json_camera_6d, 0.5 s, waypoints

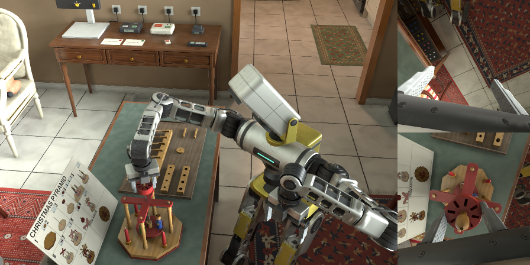R -201 199 1450, -4 69 72, 95 -19 23, 60. L 257 287 1188, 2 80 60, 69 43 -59, 110. Base. Camera 2097, -2 -80 -60
{"right": {"position": [-0.201, 0.199, 1.450], "rotation": [-0.296, -0.697, 0.652, 0.954, -0.191, 0.229], "gripper": 0.060}, "left": {"position": [0.257, 0.287, 1.188], "rotation": [0.724, -0.424, 0.545, 0.690, 0.425, -0.586], "gripper": 0.110}, "base": [0.000, 0.000, 0.000]}

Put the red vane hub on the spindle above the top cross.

{"right": {"position": [-0.201, 0.209, 1.457], "rotation": [-0.297, -0.695, 0.655, 0.954, -0.191, 0.230], "gripper": 0.050}, "left": {"position": [0.257, 0.287, 1.188], "rotation": [0.724, -0.424, 0.544, 0.690, 0.424, -0.587], "gripper": 0.110}, "base": [0.000, 0.000, 0.001]}
